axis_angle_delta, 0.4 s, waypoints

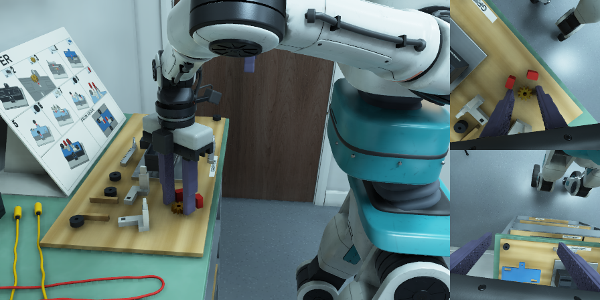R 323 -249 210, 0 0 -100, 0 100 0, 128. L 428 152 31, 0 0 -100, -86 52 0, 42. Base. Camera 278 780 469, 9 -89 -45, -99 -11 3

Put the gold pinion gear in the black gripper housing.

right position: 0.0 0.0 0.0
left position: 0.0 0.0 -0.5; rotation: 0.02 -0.47 -0.88 0.2; gripper: 0.2
base: 0.0 0.0 0.0
